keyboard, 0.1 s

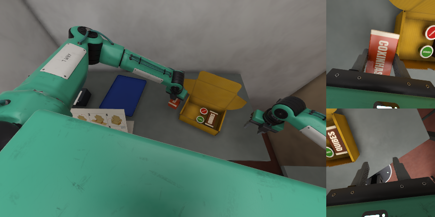R 442 619 233, -1 100 1, 87 1 -49, 55. L 82 674 448, 10 98 17, 84 0 -54, 54. Base. Camera 817, 0 87 49, 100 0 0

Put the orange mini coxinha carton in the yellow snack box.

L> d28 f3 s6 q1 x2
